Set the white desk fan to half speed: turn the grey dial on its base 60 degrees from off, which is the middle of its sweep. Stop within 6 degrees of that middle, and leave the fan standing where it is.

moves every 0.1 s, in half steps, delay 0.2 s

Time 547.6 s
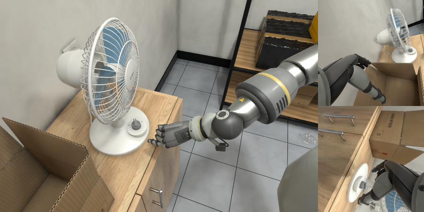C549 R497636342453558566418500442053t513496604i513585605m505536562r492534555l482533549e602582360 L435562292500600500540500408081t513510603i518411604m503410605r489410602l476412586e438572213

hold
hold
hold
hold
hold
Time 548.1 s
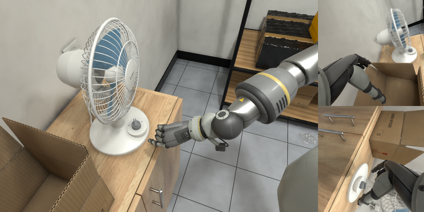C549 R497636342453558566418500442052t512495605i513583605m505537562r492534555l482533550e602582360 L435562292500600500540500408081t513510603i518411604m503411605r489410602l476412586e438572213

hold
hold
hold
hold
hold
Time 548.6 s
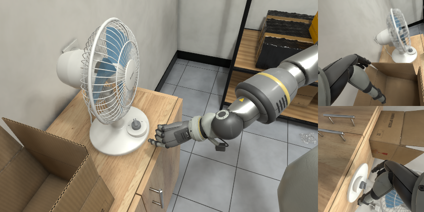C549 R497636342453558566418500442052t512496605i513583605m505537562r492534555l482533550e602582360 L435562292500600500540500408081t513510603i518411604m503411605r489410602l476412586e438572213

hold
hold
hold
hold
hold
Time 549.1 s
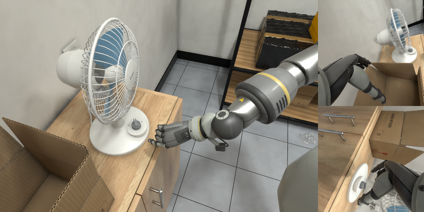C549 R497636342453558566418500442052t512496605i513583605m505537562r492534555l482533550e602582360 L435562292500600500540500408081t513510603i518411604m503411605r489410602l476412586e438572213

hold
hold
hold
hold
hold
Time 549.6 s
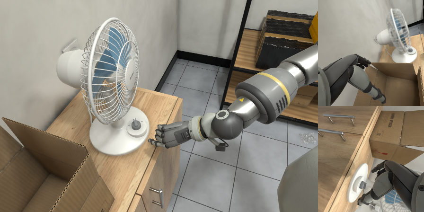C549 R497636342453558566418500442052t512496605i513583605m505537562r492534555l482533550e602582360 L435562292500600500540500408081t513510603i518411604m503411605r489410602l476412586e438572213

hold
hold
hold
hold
hold
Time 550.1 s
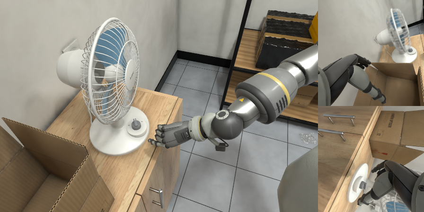C549 R497636342453558566418500442052t512496605i513583605m505537562r492534555l482533550e602582360 L435562292500600500540500408081t513510603i518411604m503410605r489410602l476412586e438572213

hold
hold
hold
hold
hold
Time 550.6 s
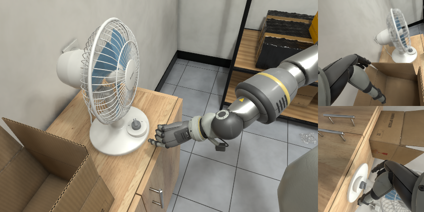C549 R497636342453558566418500442052t512496605i513583605m505537562r492534555l482533550e602582360 L435562292500600500540500408081t513510603i518411604m503411605r489410602l476412586e438572213

hold
hold
hold
hold
hold
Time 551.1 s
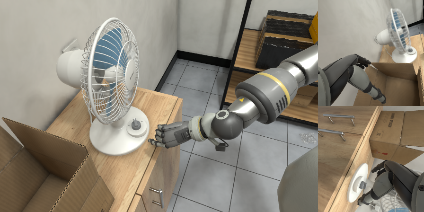C549 R497636342453558566418500442052t512496605i513583605m505537562r492534555l482533550e602582360 L435562292500600500540500408081t513510603i518411604m503411605r489410602l476412586e438572213

done
